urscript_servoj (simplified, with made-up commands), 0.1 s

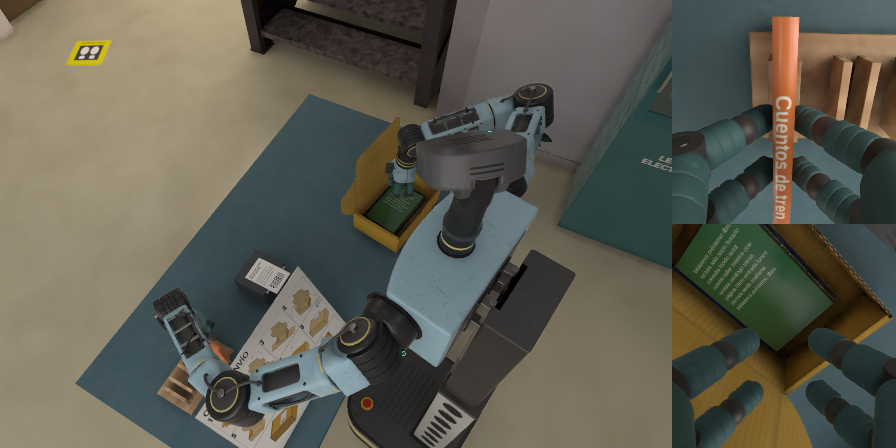R joints 52 85 -74 133 68 -73 -84, 352 -300 981, 11 0 -99, -70 71 -7, 28, tips 19 -22 131, 19 22 131, -19 22 131, -19 -21 131. L joints 52 52 -65 71 71 -77 -63, 520 384 900, 0 0 -100, -19 98 0, 5, tips 18 10 130, 19 -11 131, -19 -11 130, -19 10 130. Torso joints 816. Base. Camera -70 459 2121, 36 -40 -84, -78 -62 -4
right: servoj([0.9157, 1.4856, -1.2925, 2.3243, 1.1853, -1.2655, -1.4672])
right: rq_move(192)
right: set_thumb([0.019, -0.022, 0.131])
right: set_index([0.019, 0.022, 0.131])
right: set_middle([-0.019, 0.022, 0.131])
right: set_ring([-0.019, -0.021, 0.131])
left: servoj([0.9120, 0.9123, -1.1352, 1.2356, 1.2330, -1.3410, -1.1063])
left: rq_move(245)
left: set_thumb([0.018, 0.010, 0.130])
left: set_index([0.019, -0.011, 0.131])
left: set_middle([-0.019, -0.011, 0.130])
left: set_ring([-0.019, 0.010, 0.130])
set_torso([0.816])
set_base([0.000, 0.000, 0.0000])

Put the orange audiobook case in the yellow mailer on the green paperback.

right: servoj([0.9153, 1.4865, -1.2928, 2.3249, 1.1849, -1.2646, -1.4672])
right: rq_move(191)
right: set_thumb([0.019, -0.022, 0.130])
right: set_ring([-0.019, -0.022, 0.131])
left: servoj([0.9346, 0.9355, -1.1228, 1.2758, 1.2421, -1.3828, -1.0941])
left: rq_move(255)
left: set_thumb([0.018, -0.003, 0.124])
left: set_index([0.019, 0.010, 0.120])
left: set_middle([-0.019, 0.010, 0.120])
left: set_ring([-0.019, -0.010, 0.120])
set_base([0.000, 0.000, 0.0001])
